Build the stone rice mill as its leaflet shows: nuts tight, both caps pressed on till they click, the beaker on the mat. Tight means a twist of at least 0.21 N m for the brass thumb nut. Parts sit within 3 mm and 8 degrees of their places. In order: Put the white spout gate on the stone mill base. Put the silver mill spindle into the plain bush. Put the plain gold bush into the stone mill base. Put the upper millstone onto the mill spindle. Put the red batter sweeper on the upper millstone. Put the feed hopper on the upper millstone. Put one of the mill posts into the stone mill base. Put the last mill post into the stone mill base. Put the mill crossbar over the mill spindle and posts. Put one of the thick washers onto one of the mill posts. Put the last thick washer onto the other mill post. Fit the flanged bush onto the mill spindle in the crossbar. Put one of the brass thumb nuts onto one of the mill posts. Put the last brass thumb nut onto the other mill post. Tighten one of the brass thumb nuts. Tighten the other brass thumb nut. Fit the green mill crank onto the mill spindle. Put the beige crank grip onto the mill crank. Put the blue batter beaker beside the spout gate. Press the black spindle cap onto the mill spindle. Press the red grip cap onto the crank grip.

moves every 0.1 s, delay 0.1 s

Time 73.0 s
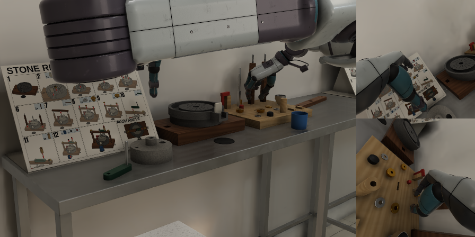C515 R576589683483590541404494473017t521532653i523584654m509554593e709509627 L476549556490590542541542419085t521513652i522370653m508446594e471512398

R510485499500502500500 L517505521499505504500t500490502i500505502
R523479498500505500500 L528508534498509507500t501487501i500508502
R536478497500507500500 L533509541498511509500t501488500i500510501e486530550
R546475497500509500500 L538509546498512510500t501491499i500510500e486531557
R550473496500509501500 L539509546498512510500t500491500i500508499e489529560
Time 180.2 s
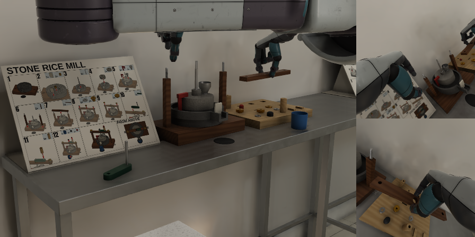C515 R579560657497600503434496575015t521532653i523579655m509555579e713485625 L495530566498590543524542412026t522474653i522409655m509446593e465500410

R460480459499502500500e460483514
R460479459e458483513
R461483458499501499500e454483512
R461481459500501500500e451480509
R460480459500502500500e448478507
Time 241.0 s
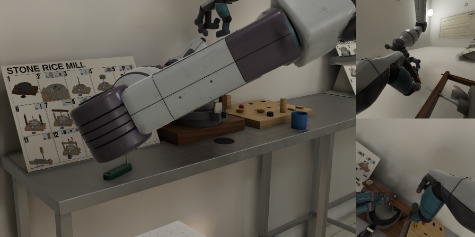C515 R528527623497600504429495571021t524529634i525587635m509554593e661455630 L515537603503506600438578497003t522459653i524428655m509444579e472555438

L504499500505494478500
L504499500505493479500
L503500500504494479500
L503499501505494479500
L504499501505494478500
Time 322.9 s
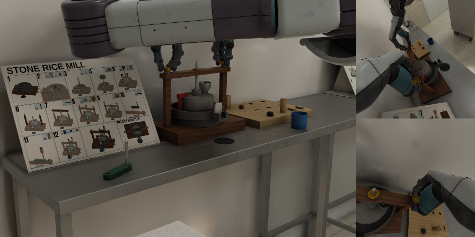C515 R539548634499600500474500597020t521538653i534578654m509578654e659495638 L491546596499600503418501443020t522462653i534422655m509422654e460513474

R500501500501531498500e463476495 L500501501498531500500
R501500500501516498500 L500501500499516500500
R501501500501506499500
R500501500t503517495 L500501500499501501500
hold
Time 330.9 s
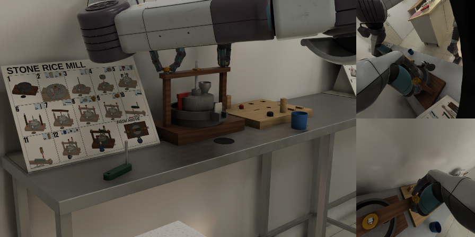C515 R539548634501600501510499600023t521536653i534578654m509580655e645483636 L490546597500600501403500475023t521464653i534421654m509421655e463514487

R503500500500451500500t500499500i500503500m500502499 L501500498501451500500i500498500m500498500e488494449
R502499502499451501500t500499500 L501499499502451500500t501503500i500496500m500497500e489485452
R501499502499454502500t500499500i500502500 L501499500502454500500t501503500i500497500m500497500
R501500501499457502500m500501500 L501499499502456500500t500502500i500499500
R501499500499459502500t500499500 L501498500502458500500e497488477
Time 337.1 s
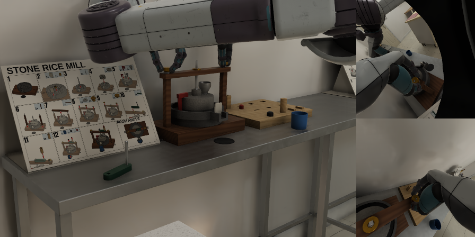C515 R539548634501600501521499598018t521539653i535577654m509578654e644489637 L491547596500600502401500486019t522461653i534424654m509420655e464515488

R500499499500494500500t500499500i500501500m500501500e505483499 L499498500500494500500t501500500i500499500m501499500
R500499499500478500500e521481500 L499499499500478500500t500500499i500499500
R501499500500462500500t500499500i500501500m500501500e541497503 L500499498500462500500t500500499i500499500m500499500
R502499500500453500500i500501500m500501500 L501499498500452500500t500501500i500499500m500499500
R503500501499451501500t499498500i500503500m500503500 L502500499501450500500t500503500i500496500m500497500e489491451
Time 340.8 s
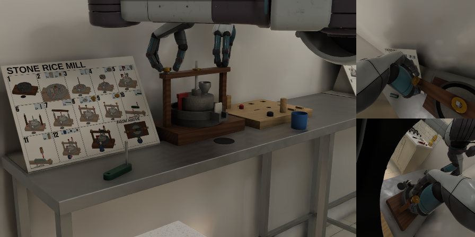C515 R539548634500600499465499406027t521535653i534582654m509582654e651513637 L492546597498600500600502500028t521466653i534418654m509418655e465498496

Rt500501500i500496500m500495500 Lt500496500i500504500m500501500
Rt500503499i500499500m500499499 Lt500500499i500504501
Rt501510497i499497499m500496498 Lt500497499i499500500m499503499
Rt502518495i499494498m500494497 Lt501490498i499503499m499506498
Rt501518495i499493498m500492497 Lt501489498
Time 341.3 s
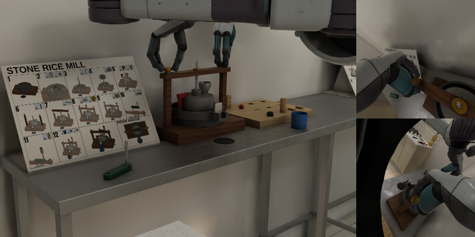C515 R539548634500600499465499406022t522537653i534579654m509579654e651513637 L492546597498600500600502500023t521464653i534421655m509421655e465496496

Ri499492498 Lt501488497i499504498m500506498e500495499
Li499505498e500491499
Lt501488497i499506498m500507498e500488499
R500500499 L499500500e500488499
R500500499500511500500 L499500500500511500500e496489488
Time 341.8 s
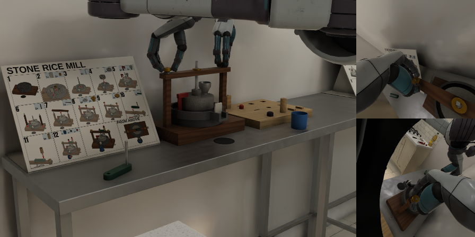C515 R539548634500600499465499406020t522538653i534579654m509579654e651513637 L492546597498600500600502500021t521462653i533420654m509421655e465493496

R500501500500529499500 L499500500500529499500
R501501500501545500500e547498501 L500501498500544499500t501487496i499507498m500508497e485497453
R501501499501552500500e554483501 L500501497501552499500t500485496i499508498
R500500499501552501500e552464500 L500500498501552500500t500483495i499509498m499508497
R500501500500547502500e543464498 L498500499501547499500
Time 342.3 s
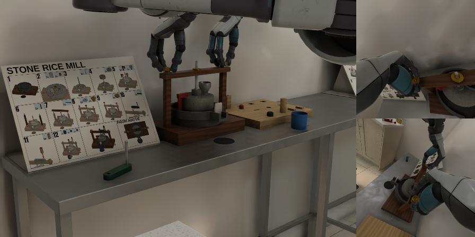C515 R539548634502600500418501443020t521538653i534579654m509579654e666510637 L492546596498600500582501443020t522462653i534421654m509422654e461490481

R500501500500542502500 L498501500501543499500
R501501500500540502500 L498501500501541498500e495506464
R501501500501540501500 L499501500501540499500
R501501500501539501500 L498500499501539499500
R500501500501539501500 L498501500501538498500
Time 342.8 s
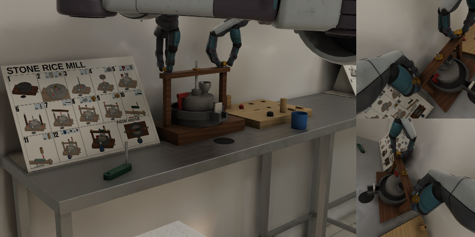C515 R539548634500600500401500512020t521538653i534579654m509579654e680498637 L492546596497600500524501403020t522462653i534421654m508423654e457492463

R500501501501538500500e492493501 L498501500501538498500e499506492
R499502501501538500500 L499501501500538499500t499484495
R499502501501538500500 L499501501500539499500
R500502500501540499500e470495504 L499501501500540499500e502531519
R500501501501542499500 L499501501500542499500e504545527
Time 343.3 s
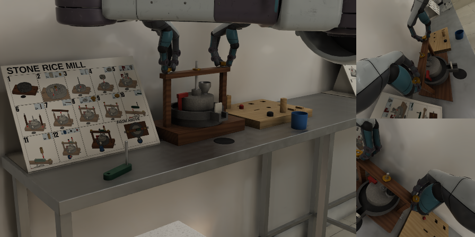C515 R539548634499600500428499570020t521538653i534579654m509579654e675495637 L491546596498600502459501409020t522462653i534421654m508423654e457496461

R499501501501545499500t503516495 L499501501499546499500e509554541
R499501500501552499500 L499501501498552499500e513542552
R499501500501552498500e441495499 L500502501498553500500t498484495m501508497
R499501500501543498500e448483496 L500501501499544500500
R500501500501530498500e464475495 L501500501499530500500
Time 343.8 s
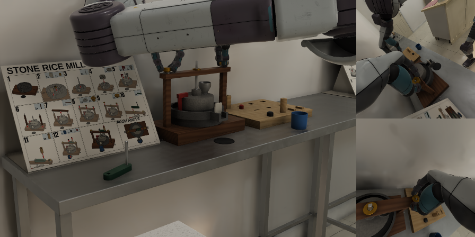C515 R539548634499600500502500600020t522538653i534579654m509579654e653493638 L491546596500600503405501468020t522462653i534421655m509422654e461515480

L501500500498515500500
R501500500501505498500
R501501500 L500501500
hold
hold
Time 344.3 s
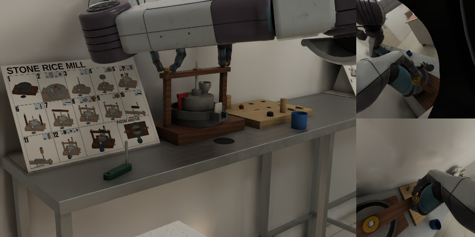C515 R539548634501600502521498598020t522538653i534579654m509579654e644487637 L491546596500600501401501486020t521462653i534421654m509422655e464515489

hold
R500500500t501510498i499495499m500495499e501496500 Lt499490497i499505498m500505498
R500500500500497500500t500502500i500499500m500499500e502489499 L499500500500497501500t500498500i500501500m500501500
R500500500499482500500t500499500i500501500m500501500e518483500 L499500499500482501500t500501500i500499500m500499500
R501500500499465500500 L499500499501464500500
R502500500499454500500t500500499i500501500m500502500 L500500498501453500500i500499500m500499500
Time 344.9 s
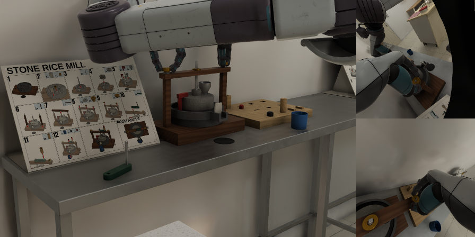C515 R539548634501600501512498599022t522537653i534579655m509579654e646483636 L490546597499600501403500478022t521464653i534421655m509421655e463514486

R502500501500451501500t499499500i500501500 L501500499501450500500t501500500i500498500e488490449
R502499502500452502500t499498500i500503500m500503500 L502499499502452499500t501502500i500497500m500498500
R502499501499455502500t499497500 L502499499502455499500m500497499
R501499500499457502500t500498500i500501500e541509497 L502499499502458499500t500502500m500498499
R500499501499459502500t500499500 L501499500502459500500m500498500e497485480
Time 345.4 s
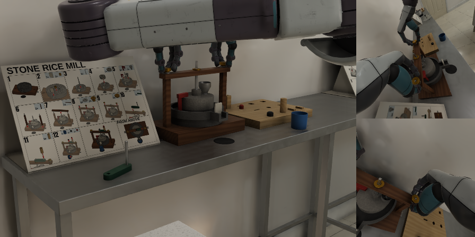C515 R540548634502600502438500578028t522535653i534583655m509583654e669486637 L491546596499600500449500414027t522466653i534417655m509418655e458511465

R500499501499460502500 L500499500502460500500e498482487
R500499501499461501500 L501499500501461501500
R500499502499462501500 L501499500501462501500t500501500
R500501502499463501500 L502500501501463501500
R499500502498463501500 L501500501501463501500e501497517
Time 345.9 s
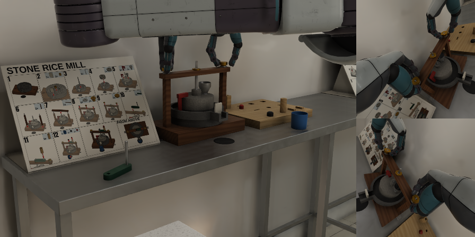C515 R540548633501600502402501522029t522533653i534583655m509583654e680489636 L491546596499600501514501401029t521466653i534417655m509417655e457505461

R499500502499462501500e489524503 L501500501500462501500
R499499502499460500500e480539504 L501499502500460501500
R499500501499458500500e472551503 L502499502500458501500
R499500501498454500500e456553502 L502499503499454501500
R499501501499447499500t500499500i500501500 L501500503499447501500
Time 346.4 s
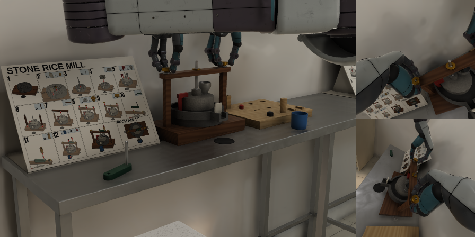C515 R540548634500600501410500456029t522533653i534583655m509583654e674503637 L492546596500600502572501431030t521467653i534417655m509416655e459504473

R499502501499449499500 L501500502499449501500e516496557
R498499500499459499500 L501500502499459502500e514482545
R498499499500474499500 L501498500498474502500e510477529
R499498499500487499500e482503498
R500499499 L501498499499496501500
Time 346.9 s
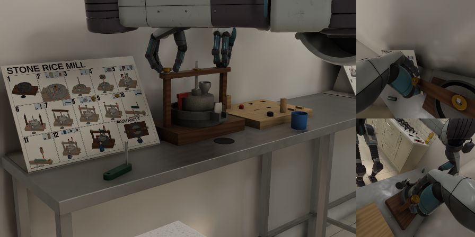C515 R539548635499600499462499408030t522533653i534584655m509583654e653512637 L492547597499600501600501497030t521467653i534417655m510416655e465500495

hold
hold
hold
hold
Rt500503500i500496500m500497500 L500500500t500498500i500503500m500504499
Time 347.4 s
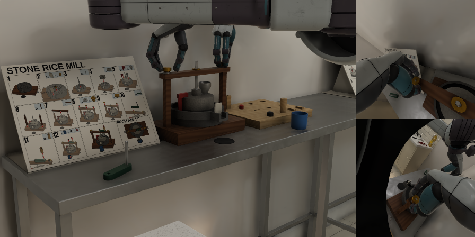C515 R539548634500600499465499406030t522533653i534584655m509583654e651514637 L492546597498600500600502500030t521467653i534417655m510416655e465499496

Rt500504500i500494500m500495500 Lt500496500i500505500m500506499e500492500
Rt500504500 L499500500m500506500
Rt500504500i500494500m500495500 Lt500496500i500505500m499500500
Rt500499500i500494500m500500499 Lt500501500i500505500
Rt500503499i499497499m500498499 Lt500497499i499502499m500503499
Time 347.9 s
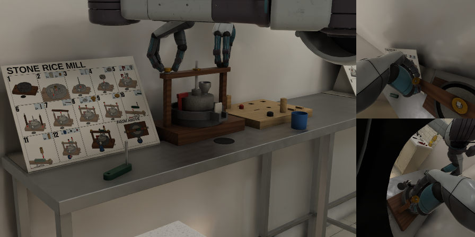C515 R539548634500600499465499406022t522535653i534577655m509579655e650514637 L492546597498600500600502500023t522464653i534422655m509420655e465497496

Rt501515496i498493497m499493497 Lt501487497i498506498m500508498
Rt502523493i498491496m499490496 Lt501484496m500509498
Rt502521494 Lt502484496i499507498m499508497e500495500
Rm500490497 Lt502482494i499509497m499509496e500490499
Ri498490497 Lt502481494m499510496e500488499
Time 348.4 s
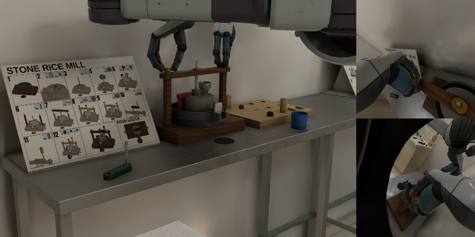C515 R539548634500600499465499406019t522537653i534576654m509578654e651514637 L492546597498600500600502500019t522462653i534423654m509422654e465496496

Lt502480494i498510497m500510496e500488499
R500500499m499490496 L500500500t502481494
Rt502521494
R500500500501504500500t501520494i499491497 L499500500500504499500
R500500500501511500500 L500500500500511499500e496497489
